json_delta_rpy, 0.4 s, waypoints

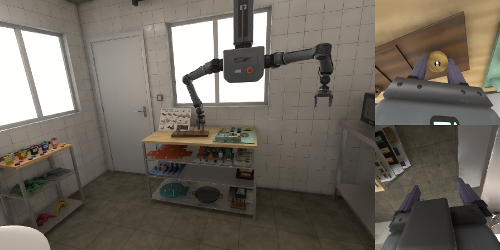R 100 -639 337, 0 0 -100, 0 -100 0, 94. L 179 460 69, 0 1 -100, -36 -93 0, 49. Base. Camera -1780 -101 655, 91 33 -25, 33 -94 -7

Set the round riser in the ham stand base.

{"right": {"position": {"x": -0.1, "y": -0.1, "z": 0.2}}, "left": {"position": {"x": 0.1, "y": 0.2, "z": -11.1}, "grip": 0.41}, "base": {"forward": 0.0, "left": 0.1, "turn_left": 0.0}}
